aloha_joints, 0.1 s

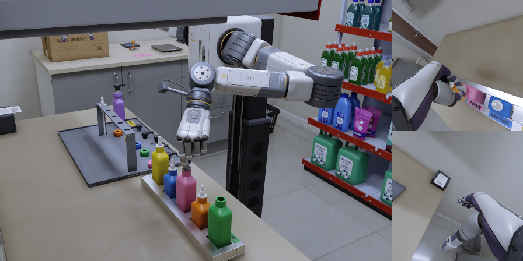R joints 99 84 -72 109 -96 82 -156, 492 -434 325, 0 0 -100, 100 0 0, 96, tips 15 -12 123, 21 106 124, 4 106 125, -13 107 122, -28 104 102. L joints 122 100 -121 126 48 -87 80, 411 512 163, 2 3 -100, -61 -79 -3, 4, tips 15 -33 124, 16 -60 126, 7 -45 63, -10 -43 56, -22 -42 51. Torso joints 745. Base. Camera 792 1346 640, -40 -83 -39, -90 43 1
[2.135, 1.745, -2.113, 2.204, 0.835, -1.518, 1.392, 0.05, 0.015, -0.033, 0.124, 0.016, -0.060, 0.126, 0.007, -0.045, 0.063, -0.010, -0.043, 0.056, -0.022, -0.042, 0.051, 1.733, 1.471, -1.260, 1.895, -1.670, 1.425, -2.717, 1.00, 0.015, -0.012, 0.123, 0.021, 0.106, 0.124, 0.004, 0.106, 0.125, -0.013, 0.107, 0.122, -0.028, 0.104, 0.102, 0.745, 0.000, 0.000, 0.000]

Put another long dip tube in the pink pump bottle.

[2.158, 1.719, -2.047, 2.222, 0.897, -1.584, 1.368, 0.19, 0.015, -0.023, 0.124, 0.015, -0.070, 0.126, 0.007, -0.044, 0.067, -0.010, -0.041, 0.060, -0.022, -0.040, 0.054, 1.733, 1.471, -1.260, 1.894, -1.669, 1.424, -2.718, 1.00, 0.015, -0.012, 0.123, 0.021, 0.106, 0.124, 0.004, 0.106, 0.125, -0.013, 0.107, 0.122, -0.028, 0.104, 0.102, 0.745, 0.000, 0.000, 0.000]
